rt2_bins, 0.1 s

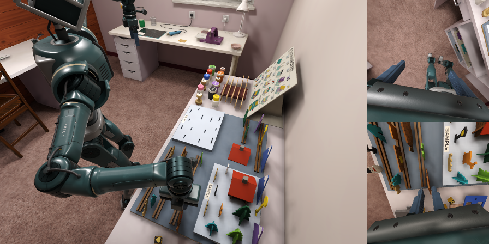R 243 -646 1003, 0 1 -100, 80 -60 0, 20. L 338 244 1201, 0 0 -100, 0 -100 0, 110. Base. Camera 161 -849 1601, 29 64 -71, 91 -40 0

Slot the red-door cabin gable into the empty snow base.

0 127 127 122 129 128 127 209 128 128 128 128 128 128 0 128 128 128
